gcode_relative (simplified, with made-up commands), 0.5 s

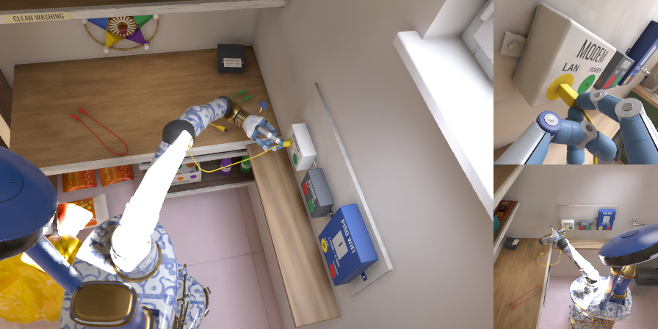R 436 -456 1070, -57 -82 0, -82 57 -3, 16, tips 0 29 102, 9 5 144, -8 5 144. Base. Camera -360 -219 2236, 51 -9 -85, 2 -99 11

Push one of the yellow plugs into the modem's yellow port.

G91 G1 X-1.1 Y2.4 Z-0.2 A0.0 B0.0 C0.0 S11.9
M100 (index) 8.1 2.7 2.0
M100 (middle) -9.2 2.9 2.0
